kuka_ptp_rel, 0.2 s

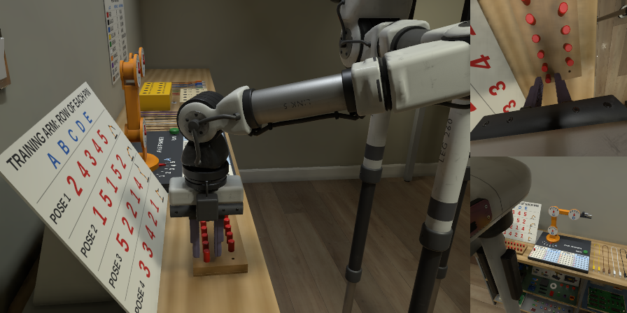R joints -93 95 105 116 92 74 67, 591 257 43, 0 0 -100, -100 0 0, 24. Torso joints 660. Camera 610 815 430, -11 -92 -37, -99 11 1

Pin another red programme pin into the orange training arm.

PTP_REL {A1 0.10, A2 -0.34, A3 0.53, A4 -0.14, A5 0.51, A6 -0.33, A7 -0.07}
